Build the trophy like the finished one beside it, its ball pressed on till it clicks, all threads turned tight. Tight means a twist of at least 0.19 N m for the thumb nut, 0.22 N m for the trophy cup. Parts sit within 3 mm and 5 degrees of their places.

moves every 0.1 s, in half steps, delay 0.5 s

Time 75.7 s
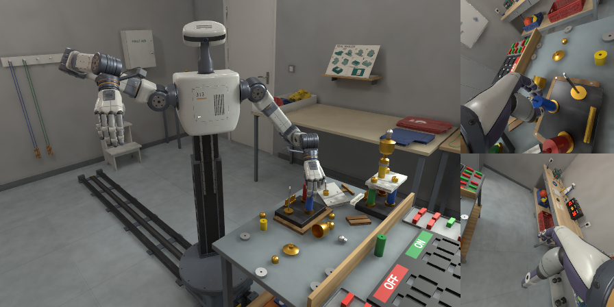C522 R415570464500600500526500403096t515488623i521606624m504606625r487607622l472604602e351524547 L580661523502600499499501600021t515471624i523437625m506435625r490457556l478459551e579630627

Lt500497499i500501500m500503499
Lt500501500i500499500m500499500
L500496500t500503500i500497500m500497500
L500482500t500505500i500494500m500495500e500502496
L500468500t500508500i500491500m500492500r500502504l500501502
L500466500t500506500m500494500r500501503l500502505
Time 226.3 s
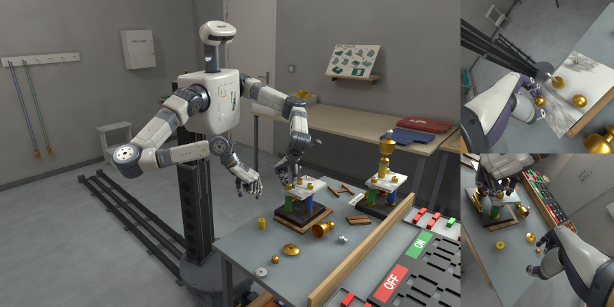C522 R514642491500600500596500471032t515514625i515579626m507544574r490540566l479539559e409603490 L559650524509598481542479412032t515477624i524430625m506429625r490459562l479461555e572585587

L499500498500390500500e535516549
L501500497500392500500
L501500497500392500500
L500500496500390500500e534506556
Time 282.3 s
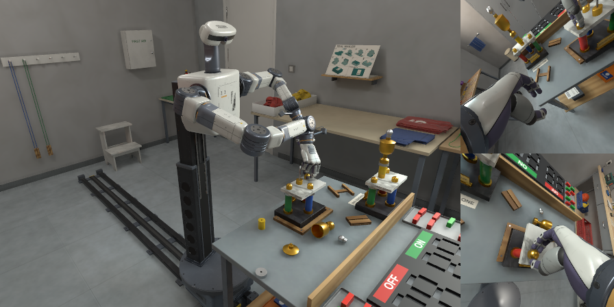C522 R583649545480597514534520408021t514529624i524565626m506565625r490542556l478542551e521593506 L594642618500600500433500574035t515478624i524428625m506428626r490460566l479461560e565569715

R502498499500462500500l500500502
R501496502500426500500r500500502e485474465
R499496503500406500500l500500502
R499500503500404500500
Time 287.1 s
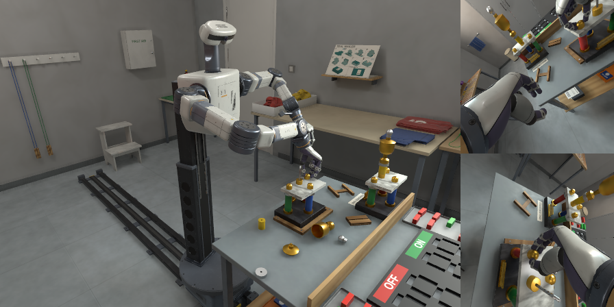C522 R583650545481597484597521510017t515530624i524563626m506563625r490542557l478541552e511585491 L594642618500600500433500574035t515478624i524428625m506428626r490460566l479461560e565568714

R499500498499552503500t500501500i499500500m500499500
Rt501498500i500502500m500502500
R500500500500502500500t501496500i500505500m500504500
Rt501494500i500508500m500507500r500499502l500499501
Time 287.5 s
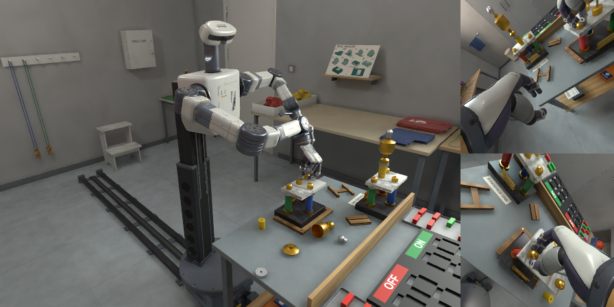C522 R583650545476597504571520432017t515530624i524562625m506562625r490542556l478542551e518590500 L594642618500600500433500574035t515478624i524428625m506428626r490460566l479461560e565568714

Rr500500504l501498503
Rt500498500i500504500r500499503l501497504
Rr500499506l501499505
hold
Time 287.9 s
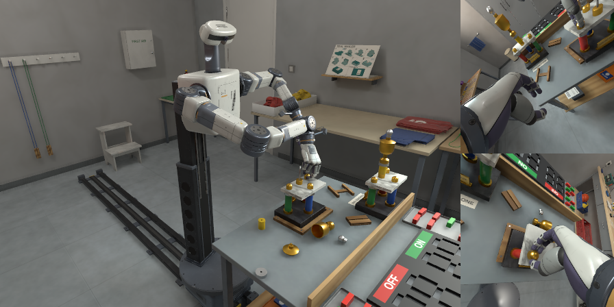C522 R583649545479597514535520408020t514528624i524563626m506563625r490542556l478542551e521593507 L594642618500600500433500574035t515478624i524428625m506428626r490460566l479461560e565568714

R498498501497482495500r500499505l500500503
R498498504489448485500r500500502e484484468
R496500505486422476500m501500500r500500502l500500502
R493500504488410470500e456476435
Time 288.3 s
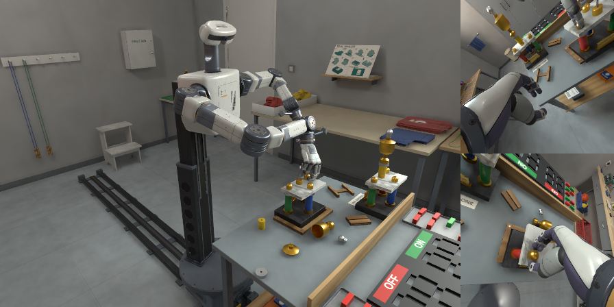C522 R583649545480597514534520408032t515523624i524570626m506570625r490542559l478540554e521593507 L594642618500600500433500574035t515478624i524428625m506428626r490460566l479461560e565568714

R490502503492410470500e443478429
R492502502497410467500e427484424
R494502501501410474500e423482429
R496502498504408486500
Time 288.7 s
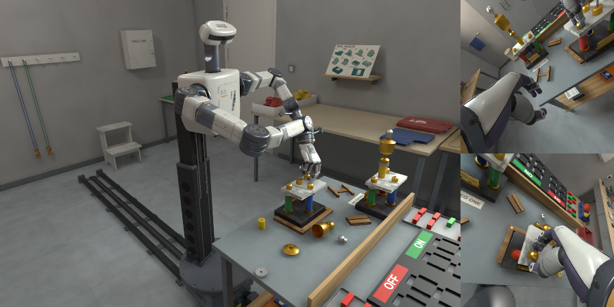C522 R583649545483598507551515415032t515523624i524571626m506570625r490540565l478539558e520592504 L594642618500600500433500574035t515478624i524428625m506428626r490460566l479461560e565568714

R498502497502408496500t500503500i500498500m500498500e460444458
R501504497503410501500t501514497i499492498m499493498r500500498l501500499
R505500497503426501500t500504500i500494500m500495500r500500501l501500500
R507498496503462498500t499502501i500496500m499500500r500500501
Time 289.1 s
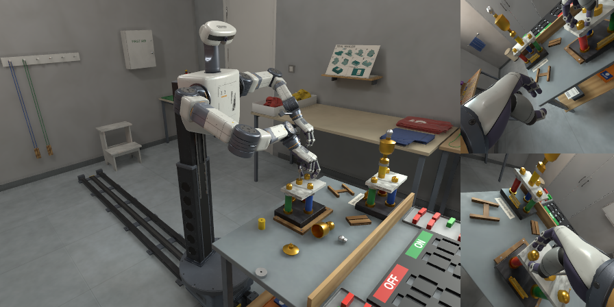C522 R582650545502600495590496457032t515523624i524571626m507570625r490540566l478539559e508588489 L594642618500600500433500574035t515478624i524428625m506428626r490460566l479461560e565568715

R505498497t499494502i500498501m500502501
Ri500496500m500502500
Rt500498500i500495500
Rt500504499i500498499m500498499
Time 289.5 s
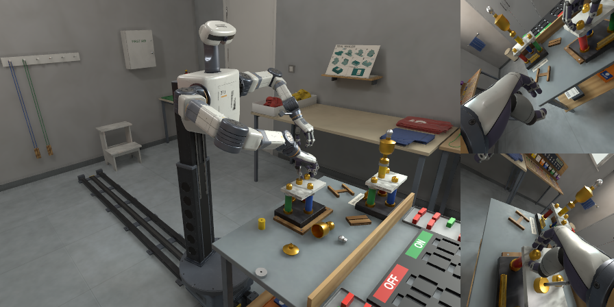C522 R581651546511599503594489531026t516527624i524568625m507568625r490540566l478539559e500576480 L594642618500600500433500574035t515478624i524428625m506428626r490460566l479461560e565568714

Rt501520494i498492497m500491497r500500498l500500499
Rt503533487i497485494m499485494r500500497l500500497
Rt504534486i497483494m499485494
Ri498483493r500500497
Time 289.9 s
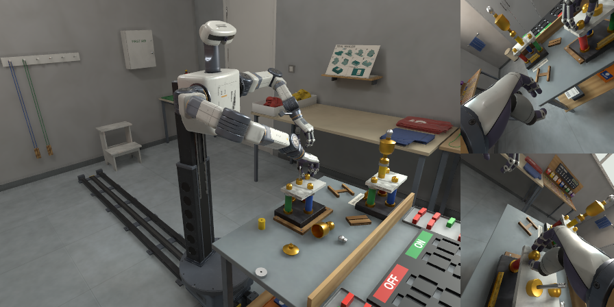C522 R582650545511599506588488546023t515527625i524564625m506568626r490540566l479539559e501570480 L594642618500600500433500574035t515478624i524428625m506428626r490460566l479461560e565568714

R503500501500510500500r500500497l501501498
R501500502498536501500t504534484i497481492m500485493l501501498e487552498
R501500502500560500500i496483493r500500497l501501498
R502500499499572498500l500500498e498572513
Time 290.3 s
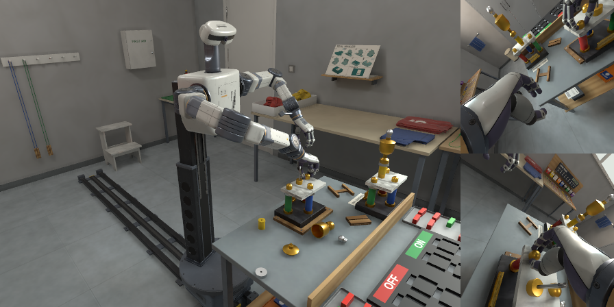C522 R582651545510599506588488546018t515530624i523562625m506564624r490540565l479539559e501570480 L594642618500600500433500574035t515478624i524428625m506428626r490460566l479461560e565568714

R502498499499574498500t504531486i497484494m500487494r500501497l500500498
R502498499499572498500t503525490i498486495m500489495l500500498
R502498499499572498500t503524491i499487495m500490496r500501497l500501498e539536540
R502498499499572498500t503525490i498486495m500489495r500501498
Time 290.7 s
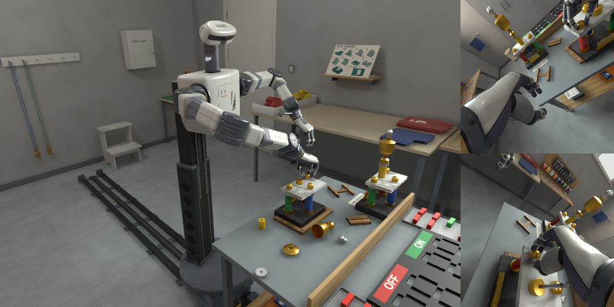C522 R582651545510599505591489541015t515531624i524561625m505563624r490540562l479540556e500575480 L594642618500600500433500574035t515478624i524428625m506428626r490460566l479461560e565568714

R502498499500572500500l500501499
R502500499498572501500t505529488i497485494m499487494r500501499
R499498498498562501500t505526490i498487495m499488495r500501499e540522553
R498498497498534501500t506529488i498485495m499486494
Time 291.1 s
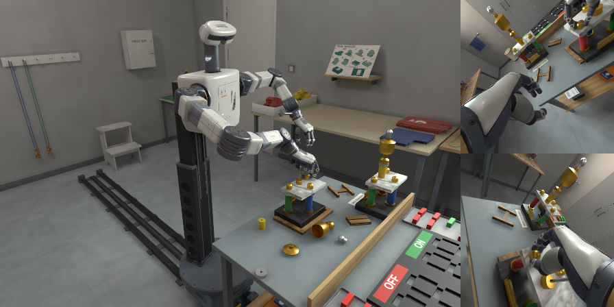C522 R582651546511599499599489492016t515532624i523561625m506564624r490541559l479540553e502588485 L594642618500600500432500574035t515478624i524428625m506428626r490460566l479461560e565568714

Rt507532485i497483493m500484492
Rt507534484m500483492r499501500
hold
Rt507534484
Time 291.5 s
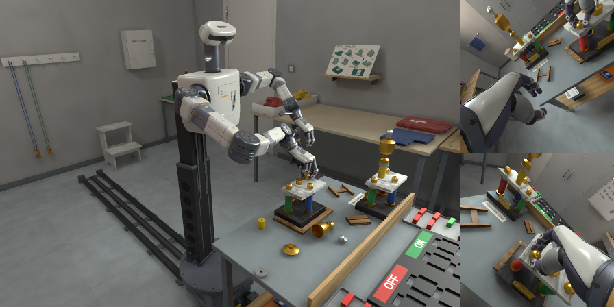C522 R582651546509599493577489438016t513532624i524561625m506564624r490542557l478542551e511596496 L594642618500600500433500574035t515478624i524428625m506428626r490460566l479461560e565569714

Rt504522492i498490496m499490496
Rt501504499i500498499m500498499
Rt500498500i500502500m500502500
Rt500496500i500504500m500504500
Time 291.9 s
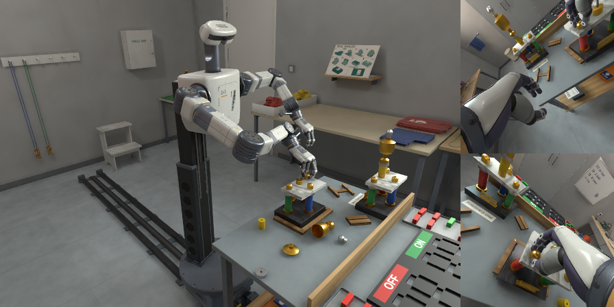C522 R582651546508599492567488427015t513532623i524560625m507564624r490543556l478542551e514597500 L594642618500600500433500574035t515478624i524428625m506428626r490460566l479461560e565568714

R499498498500484500500t500493500i500508500m500507500r500499501l500499501
R499496498500444500500t501494500i499508500r500500502l500500503
R496496498500408500500m500502500r501497504l500499503e442456423
R496498498500394500500t501499500i499502500r500498507l501497504
R496500498502390499500l501498505e437440430
R496502500503390501500r500500504l500500503
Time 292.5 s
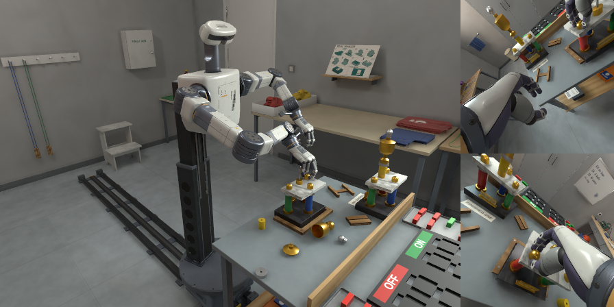C522 R582651545508599491567488427021t514528624i525563625m507566624r489543556l478542551e514597500 L594642618500600500433500574035t515478624i524428625m506428626r490460566l479461560e565568714

R498500501502402499500t501501500m499500500r500500503l500500503
R503496501503438498500t502512498i499495499m499495499r500500501l501500501e500434488
R502498499502466499500t501501500i500499500m500500501r500500501l501500502
R500500500502476499500t501515497i499493499m500493499r500500499l501500499
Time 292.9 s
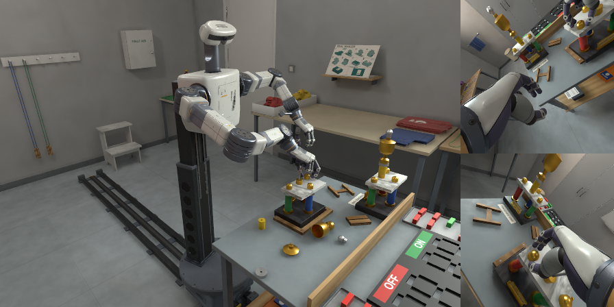C522 R582650545511599496595488473033t514523624i524571625m507571625r490540560l478540554e504590487 L594642618500600500433500574035t515478624i524428625m506428626r490460566l479461560e565568714

R500500500502478499500t502526491i499488497m500488496r500500497l500500497
R500502500500480500500t504533486i498484495m499484493l501500497
R501500502500480500500t499494501i501503501m500503501r500500502l500500502
R500500504501478502500t499492502i501504502r500500502l500500502e533438525
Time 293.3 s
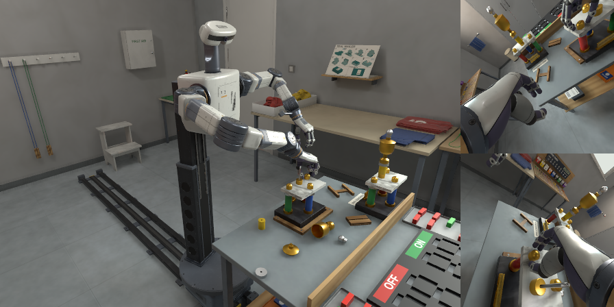C522 R582650545511599504594488533031t515524624i524570625m506571625r490540565l478539558e499575480 L594642618500600500433500574035t515478624i524428625m506428626r490460566l479461560e565569715

R502500503501478502500t498490502m501504502r500500502e536438530
R505500497499482498500t499494501r500500501l500500501
R502500496499482498500t500506500i500493499m500496500e490528490
Ri500492499m500494500
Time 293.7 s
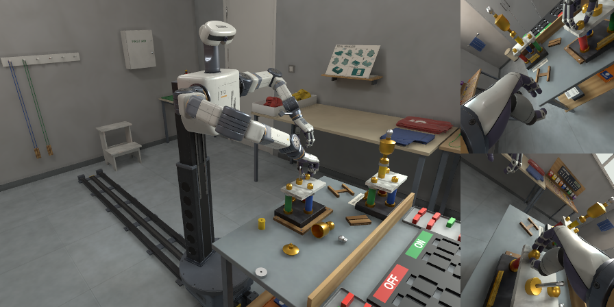C522 R582650545510599506585488551017t516532623i523565624m506565624r490540563l479539557e502568481 L594642618500600500433500574035t515478624i524428625m506428626r490460566l479461560e565569714

Rt500507500
R501502502500498500500i500499500m500495500
R501502502t501513496i498492498m500493497r500500499l500500499
Rt503529489i497486495m499488494r500500497l501500497
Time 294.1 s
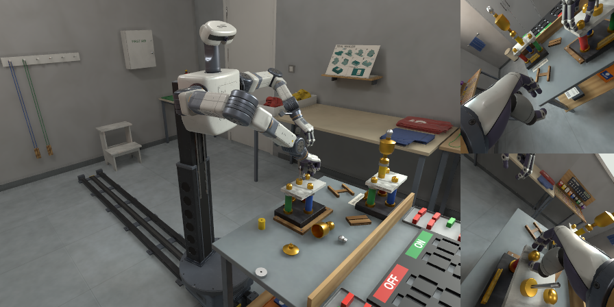C522 R582650545509599508578488562029t515524625i524569626m506569625r490540565l479539559e507558485 L594642618500600500433500574035t515478624i524428625m506428626r490460566l479461560e565568714

R500502500500502500500t504534485i497484494m499486493
R501502502500508500500t503527489i498487495m499489494r500500497
R502500503500512500500m500489495r500500497l501501497
R498500504501512502500t503529488i498485494m500487494e518458520
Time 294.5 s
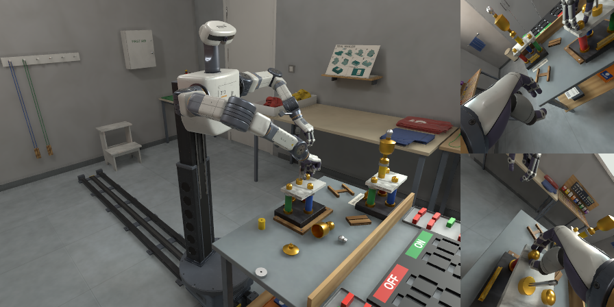C522 R582650545509599508573488567020t515529625i524563626m506565626r490540566l479539559e505562483 L594642618500600500433500574035t515478624i524428625m506428626r490460566l479461560e565568714

R497502502501512502500t505533485i497484493m500485493r500500497
R498500501500514500500t506536483i497483493m499483492r500500497l500500498e483530482
R499500503502516499500l500500498
R501498502502516499500r500501497l500500498
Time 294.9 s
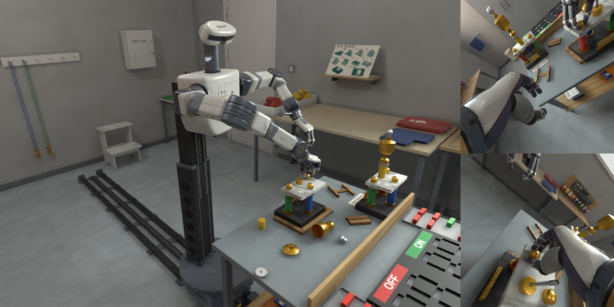C522 R582651545509599508575488566016t515531624i524562625m506563625r490540563l479539557e507560484 L594642617500600500433500574035t515478624i524428625m506428626r490460566l479461560e565569714

R501498502499516498500t507532486i496485494m500485493l500501498
R503498501499516498500t508535483i496483493m501483492
R501500502500524500500t509535483r500501499
R501500502500546500500t510535483l500501499
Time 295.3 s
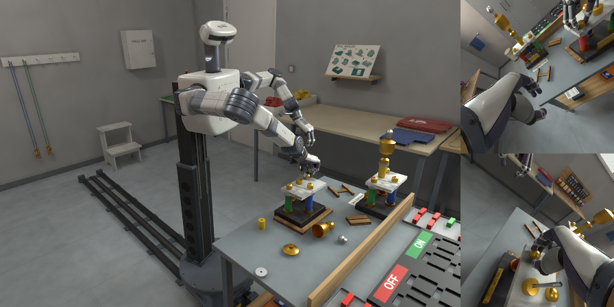C522 R582651545509599507580489559015t513531624i524561625m506563625r490540560l479540554e507557485 L595642618500600500433500574035t515478624i524428625m506428626r490460566l479461560e565569714

R501500502500564500500r499502499e485582502
R503498501501574497500
R503498501499574498500t513534483m498481490
R502498499499574498500e532544535
